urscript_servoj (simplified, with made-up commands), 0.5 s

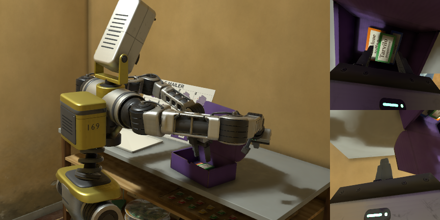R joints 100 65 -109 101 -87 32 -1, 558 -245 175, 60 44 -67, -59 81 0, 0. L joints 89 4 -101 89 -107 78 92, 444 -56 81, 26 1 -96, 6 -100 1, 61. Torso joints 426. Base. Camera -667 -1367 768, 55 79 -28, 83 -56 5
right: servoj([1.7488, 1.1320, -1.9067, 1.7694, -1.5158, 0.5530, -0.0160])
right: rq_move(255)
left: servoj([1.5486, 0.0692, -1.7652, 1.5586, -1.8628, 1.3673, 1.6053])
left: rq_move(114)
set_torso([0.426])
set_base([0.000, 0.000, 0.0000])

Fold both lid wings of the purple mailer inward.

right: servoj([1.7456, 1.1321, -1.9086, 1.7697, -1.5192, 0.5482, -0.0148])
right: rq_move(254)
left: servoj([1.6274, 0.4037, -1.7201, 1.8723, -1.8240, 1.4184, 1.5604])
set_torso([0.428])
set_base([0.000, 0.000, 0.0005])
